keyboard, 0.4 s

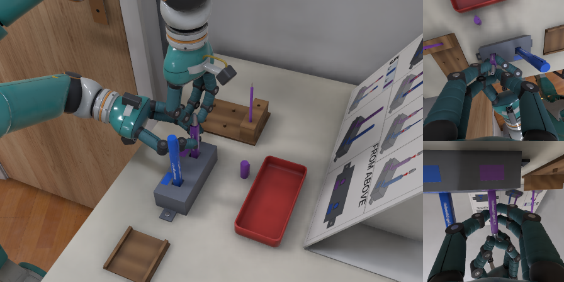R -52 557 543, 93 25 -27, 28 0 96, 7, tips 0 -13 145, 12 12 146, -12 12 146. L -50 504 544, -3 100 -1, -64 -3 -76, 0, tips 0 9 145, 12 -11 147, -12 -2 144. Camera 638, -2 72 69, 100 3 0

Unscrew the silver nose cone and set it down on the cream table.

R> x7 L> d1 s5 i1 q48 j1 index 0 1 0 middle 0 2 -1
